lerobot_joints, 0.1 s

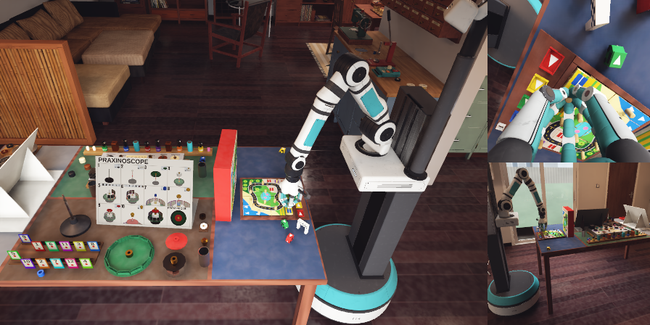R joints -20 30 129 0 20 39, 431 133 825, 1 0 -100, 95 -33 1, 6, tips 0 -11 147, 10 -3 147, 6 9 147, -7 9 147, -11 -3 147. Torso joints 689. Base. Camera 680 1213 1880, -3 -80 -60, -100 2 2
{"j1.pos": -19.6, "j2.pos": 30.3, "j3.pos": 129.0, "j4.pos": -0.1, "j5.pos": 20.2, "j6.pos": 38.7, "grip.pos": 4, "thumb_x.pos": 0.0, "thumb_y.pos": -11.0, "thumb_z.pos": 146.9, "index_x.pos": 10.4, "index_y.pos": -3.2, "index_z.pos": 147.0, "middle_x.pos": 6.4, "middle_y.pos": 8.8, "middle_z.pos": 147.4, "ring_x.pos": -6.7, "ring_y.pos": 9.1, "ring_z.pos": 146.8, "little_x.pos": -10.8, "little_y.pos": -3.5, "little_z.pos": 146.9, "t1.pos": 689.3, "forward.pos": 0.0, "left.pos": 0.0, "turn_left.pos": 0.0}

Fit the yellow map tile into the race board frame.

{"j1.pos": -19.3, "j2.pos": 31.1, "j3.pos": 129.1, "j4.pos": 1.2, "j5.pos": 18.9, "j6.pos": 37.7, "grip.pos": 0, "thumb_x.pos": 0.0, "thumb_y.pos": 3.0, "thumb_z.pos": 138.4, "index_x.pos": -7.8, "index_y.pos": 2.5, "index_z.pos": 134.7, "middle_x.pos": -5.2, "middle_y.pos": -8.4, "middle_z.pos": 133.9, "ring_x.pos": 4.7, "ring_y.pos": -6.2, "ring_z.pos": 134.5, "little_x.pos": 8.1, "little_y.pos": 2.3, "little_z.pos": 134.5, "t1.pos": 689.3, "forward.pos": 0.1, "left.pos": 0.0, "turn_left.pos": 0.0}
